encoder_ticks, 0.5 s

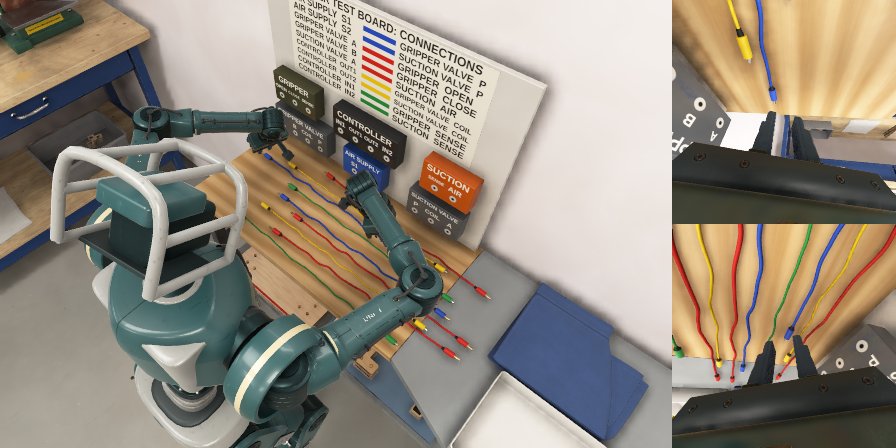R joints 82 16 -88 81 -116 102 -57, 535 -104 89, 19 -33 -92, 87 49 0, 26. L joints 92 48 -103 85 64 -90 112, 549 391 96, 14 48 -86, -96 29 1, 24. Torso joints 407. Base. Camera -78 -468 1105, 44 40 -81, 66 -75 -1
2983,2235,1047,2973,729,3204,1405,26,3095,2600,873,3015,2778,1030,3322,24,407,0,0,2048

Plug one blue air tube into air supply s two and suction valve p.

2965,2175,1013,2789,693,3223,1489,26,3050,2513,856,2828,2803,1069,3343,23,405,0,0,2048
